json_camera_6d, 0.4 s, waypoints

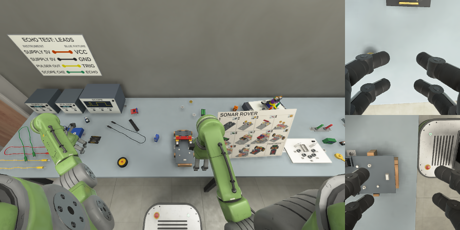R 119 200 634, 0 62 79, 1 79 -62, 74, tips 18 -45 146, 18 45 147, -18 45 147, -18 -45 147. L -529 192 762, 1 62 78, 100 5 -6, 30, tips 18 23 147, 18 -23 146, -18 -23 146, -18 23 146. Base. Head 0 52. Camera 1600, 0 -62 -79
{"right": {"position": [0.119, 0.200, 0.634], "rotation": [1.000, -0.005, 0.009, 0.009, 0.787, -0.617], "gripper": 0.074, "thumb": [0.018, -0.045, 0.146], "index": [0.018, 0.045, 0.147], "middle": [-0.018, 0.045, 0.147], "ring": [-0.018, -0.045, 0.147]}, "left": {"position": [-0.529, 0.192, 0.762], "rotation": [0.076, -0.782, 0.618, 0.997, 0.052, -0.058], "gripper": 0.030, "thumb": [0.018, 0.023, 0.147], "index": [0.018, -0.023, 0.146], "middle": [-0.018, -0.023, 0.146], "ring": [-0.018, 0.023, 0.146]}, "base": [0.000, 0.000, 0.000], "head": [0.000, 0.902]}

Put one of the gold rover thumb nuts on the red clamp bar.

{"right": {"position": [0.120, 0.200, 0.634], "rotation": [1.000, -0.004, 0.009, 0.009, 0.786, -0.618], "gripper": 0.074, "thumb": [0.018, -0.045, 0.146], "index": [0.018, 0.045, 0.147], "middle": [-0.018, 0.045, 0.147], "ring": [-0.018, -0.045, 0.147]}, "left": {"position": [-0.579, 0.203, 0.760], "rotation": [0.000, -0.785, 0.620, 1.000, -0.003, -0.005], "gripper": 0.030, "thumb": [0.018, 0.023, 0.147], "index": [0.018, -0.023, 0.146], "middle": [-0.018, -0.023, 0.146], "ring": [-0.018, 0.023, 0.146]}, "base": [0.000, 0.000, 0.000], "head": [0.000, 0.902]}
